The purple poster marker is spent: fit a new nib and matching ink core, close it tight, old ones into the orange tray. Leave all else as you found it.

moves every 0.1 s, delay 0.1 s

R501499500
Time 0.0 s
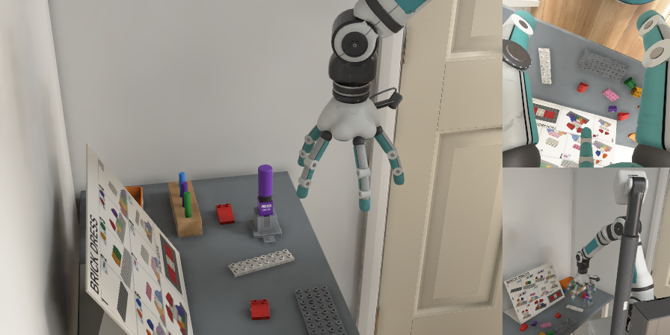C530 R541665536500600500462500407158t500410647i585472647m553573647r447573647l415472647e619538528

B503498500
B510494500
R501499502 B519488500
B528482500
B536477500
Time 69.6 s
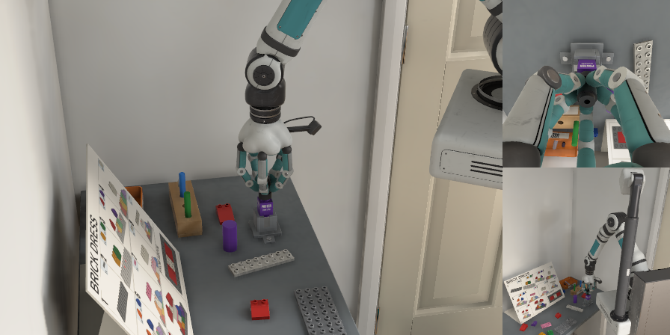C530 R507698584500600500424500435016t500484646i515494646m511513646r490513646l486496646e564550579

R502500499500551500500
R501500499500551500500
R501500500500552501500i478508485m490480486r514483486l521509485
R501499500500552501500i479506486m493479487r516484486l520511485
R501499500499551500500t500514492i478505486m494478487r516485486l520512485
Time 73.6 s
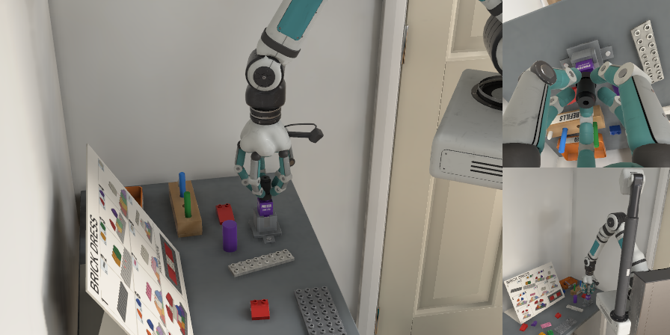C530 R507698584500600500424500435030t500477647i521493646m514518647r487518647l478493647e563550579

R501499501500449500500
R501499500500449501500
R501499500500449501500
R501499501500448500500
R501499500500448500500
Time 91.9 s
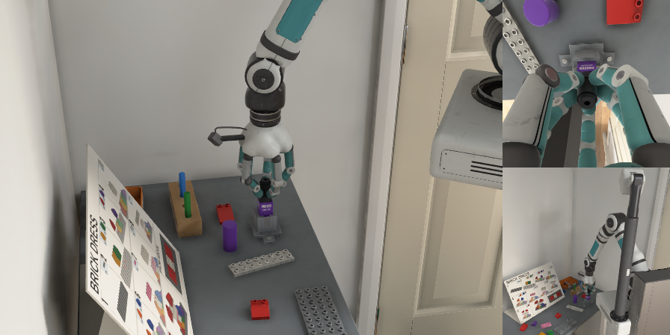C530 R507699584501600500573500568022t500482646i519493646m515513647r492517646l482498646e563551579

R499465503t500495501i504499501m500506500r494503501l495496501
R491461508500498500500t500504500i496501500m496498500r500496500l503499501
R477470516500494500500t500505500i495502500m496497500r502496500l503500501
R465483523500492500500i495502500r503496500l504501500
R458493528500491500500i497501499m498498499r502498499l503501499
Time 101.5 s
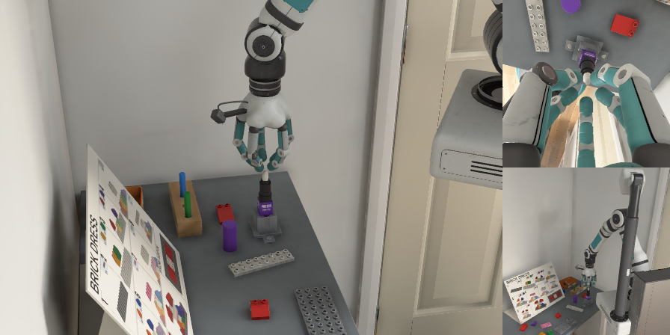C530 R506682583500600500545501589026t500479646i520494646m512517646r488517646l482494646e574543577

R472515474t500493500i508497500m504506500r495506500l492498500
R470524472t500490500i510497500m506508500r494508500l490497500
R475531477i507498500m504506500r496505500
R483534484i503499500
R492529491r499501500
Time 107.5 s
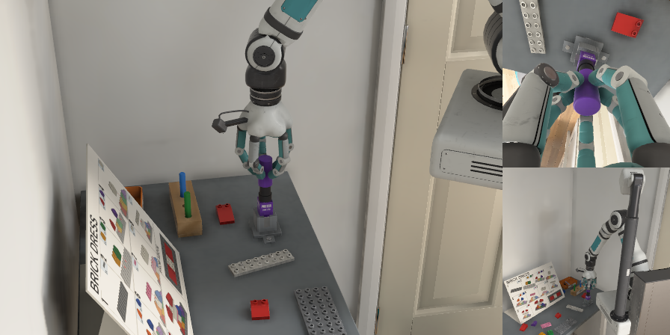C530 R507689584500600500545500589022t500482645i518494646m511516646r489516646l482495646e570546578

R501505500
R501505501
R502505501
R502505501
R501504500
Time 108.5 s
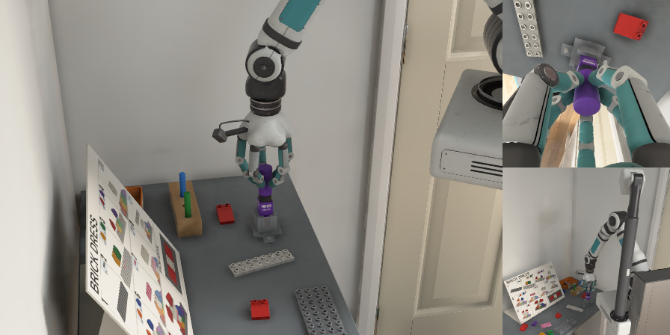C530 R507694584500600500545500589022t500482645i518494646m511516646r489516645l482495646e566548579

R502508501i467514473m481470474l533512475
R502510500
R502512500i466511474m480471475r520472476l534511474
R502512501
hold
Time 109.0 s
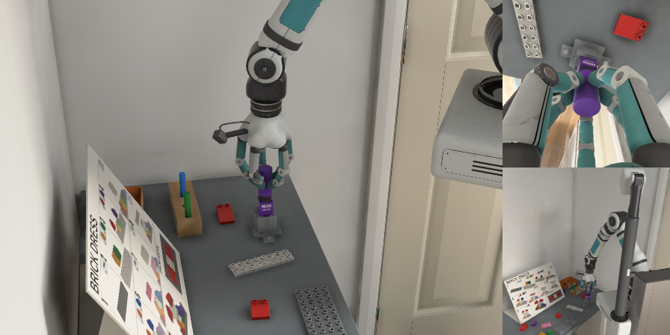C530 R507695584499600500545501589022t500482645i518494646m511516646r489516645l482494646e565549579

R502510501
R502507501
R502505501
R502503501
R502501501
R502498501
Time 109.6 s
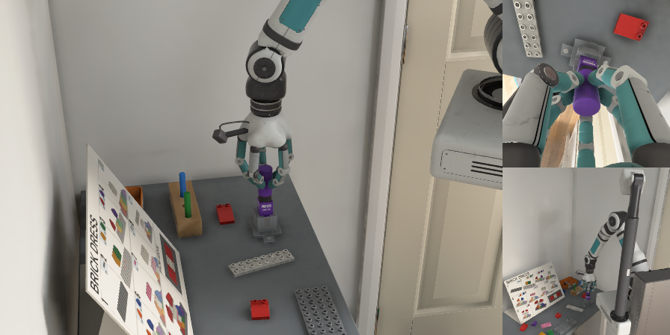C530 R507694584500600500545500589022t500482645i518494646m511516646r488515645l482494646e566548579

R502497501
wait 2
R501499501t500513492i479507487m488483488r512484488l520507487
Rt500501499i498501499m499498499r501498499l502501499
Rt500499500i501500500m500501500r500501500l499500500
Rm500501500
Rt500500499r500500499
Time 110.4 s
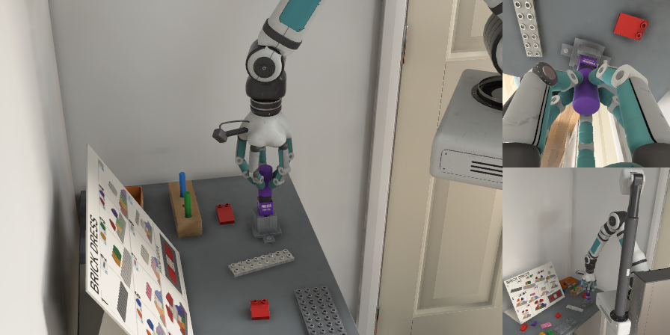C530 R507694584500600500545500589026t500479646i520493647m512517646r487517646l480493647e566548579

R501499500t500500499i500500499m500500499r500500499l500500499
R501493500t500496499i504499499m502503499r498503499l497499499
R502484501t500491500i510497499m506507499r495507500l490497499
R502470501t500491501m506507500r495507501l490497500
R504460500t500497502i504499501m503503501r498503501l496499501
R513455499t500497501i503500501m502503501r498503501l497499501
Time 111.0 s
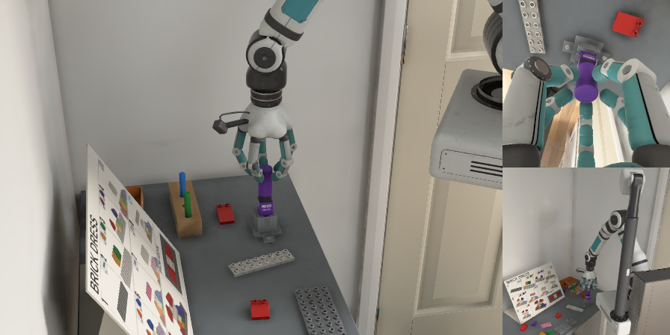C530 R508687584500600500545501589040t500471645i527491646m516523645r484522646l473491646e571545578

R524455498t500495501i505499501m503504501r497505501l496499501
R533462497t500491500i508498500m505507500r495508500l492498500
R535470497t500489500i510497500m507509500r494509500l490497500
R528480498t500491500i509497500m506508500r494508500l491497500
R518488499
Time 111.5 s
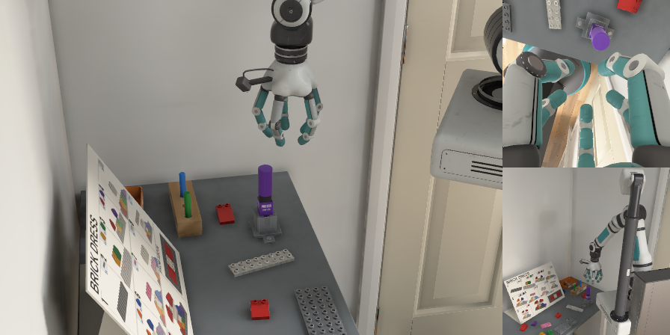C530 R520666583499600500545501589058t500462647i535489647m521530646r479530647l466489647e595533576

R509495500
R503498500
hold
hold
hold
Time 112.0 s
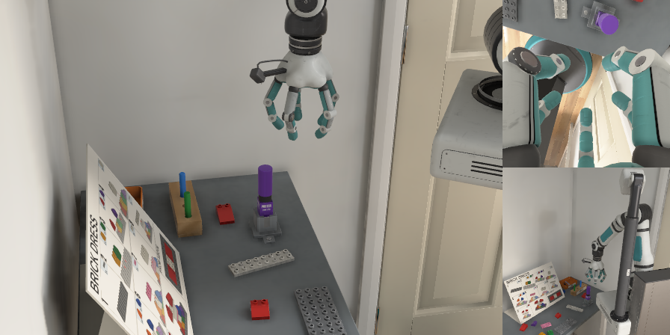C530 R525663582500600500545500589070t500457647i541487647m525535647r475535647l460487647e600532575

hold
hold
hold
hold
hold
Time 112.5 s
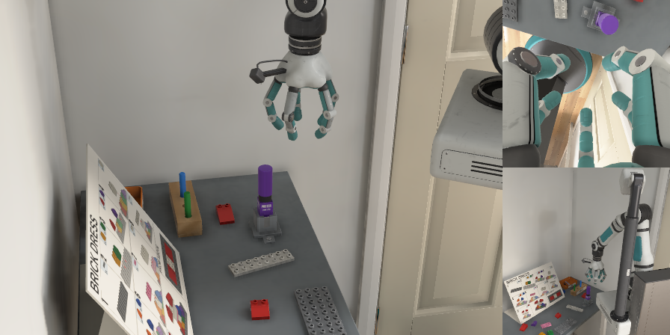C530 R525663582500600500545500589070t500457647i541487647m525535647r475535647l460487647e600532575

hold
hold
hold
hold
hold
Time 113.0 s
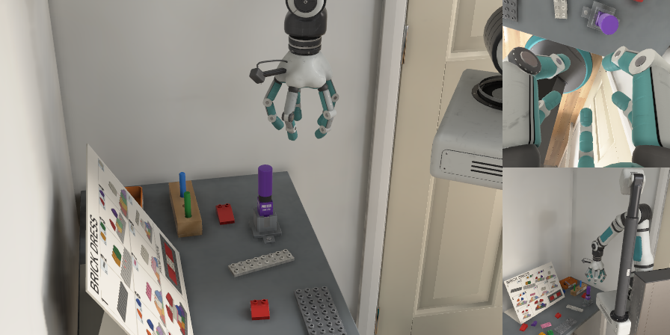C530 R525663582500600500545500589070t500457647i541487647m525535647r475535647l460487647e600532575

done
